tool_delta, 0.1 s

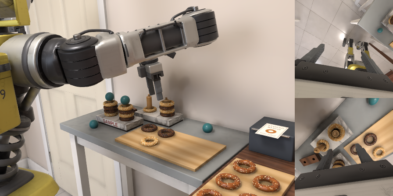R 14 269 974, 13 99 5, 35 1 -94, 66. L -496 93 1011, 0 100 0, 92 0 -39, 110. Base. Camera 1233, -2 28 96, 100 6 0

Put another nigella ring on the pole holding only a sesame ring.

R492545521498500506500 L500500500500500500500 B500500500
